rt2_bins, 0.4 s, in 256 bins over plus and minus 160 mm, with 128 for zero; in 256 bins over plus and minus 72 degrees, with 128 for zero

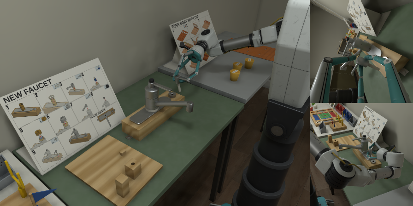R 489 -148 166, -6 93 -37, -7 -37 -93, 29, tips 0 -25 198, 17 8 202, -17 8 201. Base. Camera -90 700 718, 53 -63 -56, -76 -64 0

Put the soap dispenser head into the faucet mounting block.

0 142 127 130 143 123 130 235 128 128 128 128 128 128 128 128 128 128 128 128
